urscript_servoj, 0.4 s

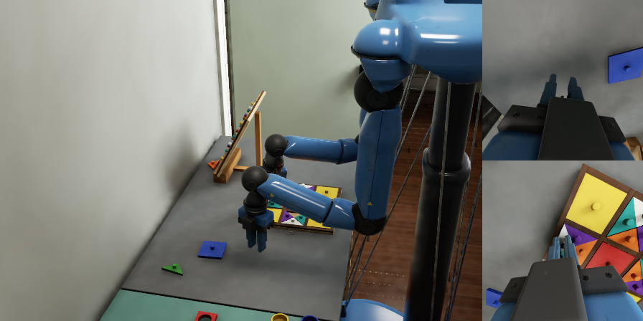R joints -27 -1 107 -14 -100 80, 428 -97 838, 18 -17 -97, -82 -57 -6, 10. L joints 0 -6 117 0 -111 67, 390 215 865, 0 0 -100, 92 -39 0, 25. Torso joints 706. Base. Camera 60 1460 1858, 25 -84 -48, -97 -26 -4
servoj([-0.4726, -0.0256, 1.8610, -0.2416, -1.7411, 1.3887]) # right
rq_move(227) # right
servoj([-0.0036, -0.1019, 2.0505, -0.0032, -1.9445, 1.1723]) # left
rq_move(186) # left
set_torso([0.706])
set_base([0.000, 0.000, 0.0000])

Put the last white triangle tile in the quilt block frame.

servoj([-0.4533, 0.0063, 1.8265, -0.2124, -1.7862, 1.3645]) # right
rq_move(254) # right
set_base([0.000, 0.000, -0.0002])
